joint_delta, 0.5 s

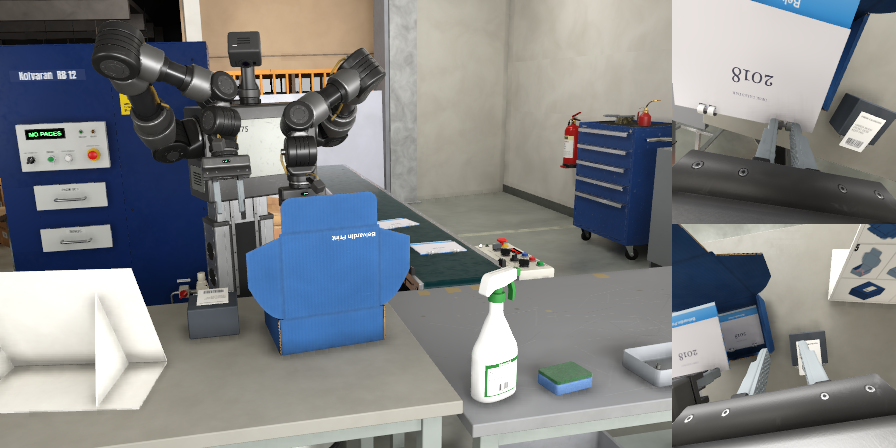R joints 132 29 -114 141 -72 5 31, 433 -229 351, 33 -8 -94, -24 -97 0, 40. L joints 118 -10 -117 96 -55 25 4, 452 -48 263, -1 0 -100, -23 -97 0, 18. Torso joints 704. Base. Camera 1731 -708 626, -84 49 -23, 51 86 -3

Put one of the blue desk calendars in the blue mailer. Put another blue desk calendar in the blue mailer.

R500499500499500501500500 L330415472311459445396482 B500500500
